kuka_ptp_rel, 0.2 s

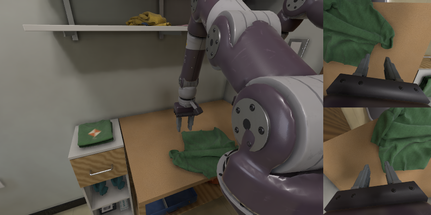R joints 2 49 5 111 1 16 6, 432 -201 927, 1 0 -100, 15 99 1, 42. L joints -13 61 -14 110 0 22 5, 463 93 928, 1 0 -100, 16 99 0, 43. Torso joints 804. Base. Camera -34 383 1322, 84 -30 -46, -34 -94 0

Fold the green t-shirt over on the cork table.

R: PTP_REL {A1 -0.06, A2 -0.42, A3 0.13, A4 0.56, A5 -0.05, A6 -0.40, A7 0.11}
L: PTP_REL {A1 0.00, A2 -0.41, A3 0.10, A4 0.63, A5 -0.01, A6 -0.45, A7 0.02}
SET_base({forward 39.0, left -4.1, turn_left 0.14})
